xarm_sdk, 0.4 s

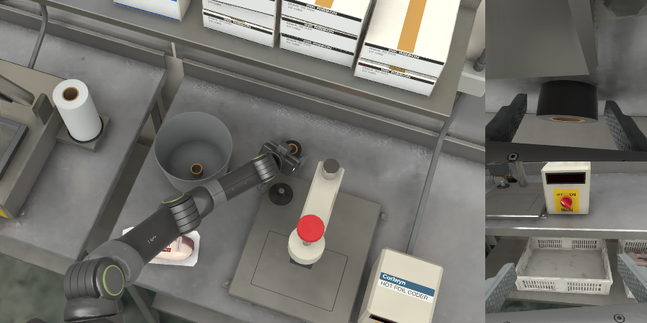R 632 -262 159, 32 88 -34, 94 -33 3, 110. L 626 698 21, 55 53 -64, -69 72 0, 84. Camera 353 -169 1809, 6 43 -90, 99 -14 0
right.set_servo_cartesian([632.3, -261.7, 158.8, 174.8, -69.8, 75.5])
right.set_gripper_position(850)
left.set_servo_cartesian([625.5, 697.6, 20.7, 179.9, 50.0, -136.2])
left.set_gripper_position(646)

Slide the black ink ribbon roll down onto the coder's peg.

right.set_servo_cartesian([631.7, -261.3, 159.4, 174.5, -69.9, 75.7])
left.set_servo_cartesian([625.4, 698.2, 21.8, 179.8, 50.0, -136.2])
